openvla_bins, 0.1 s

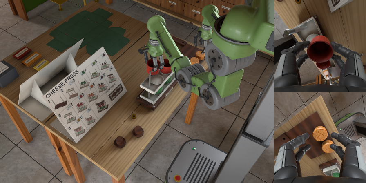R 401 -273 1684, 0 65 76, 41 70 -59, 58, tips 19 -37 147, 18 37 146, -18 37 146, -18 -36 146. L 83 -140 1419, -1 65 76, -45 -68 57, 52, tips 19 34 146, 18 -34 146, -18 -35 146, -18 34 146. Base. Camera 1203, 0 -65 -76

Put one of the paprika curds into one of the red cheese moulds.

128 128 128 128 128 128 118 128 128 128 128 128 128 128 128 128 128 128 128 132 135 130 128 130 130 74 128 128 128 128 128 128 128 128 128 128 128 128 128 128 128
